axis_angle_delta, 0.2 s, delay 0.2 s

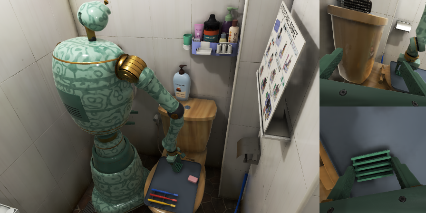R 194 -377 24, 3 -22 -98, -99 -13 -1, 67. L 262 5 236, 46 -89 0, -89 -46 -2, 106. Base. Camera -608 -885 1228, 64 49 -60, 56 -83 -7

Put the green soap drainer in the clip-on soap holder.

right position: 1.5 -0.1 7.9; rotation: 0.05 0.05 1.00 8.6; gripper: 5.7
left position: 0.0 0.0 0.0; rotation: -0.07 0.97 0.25 0.1
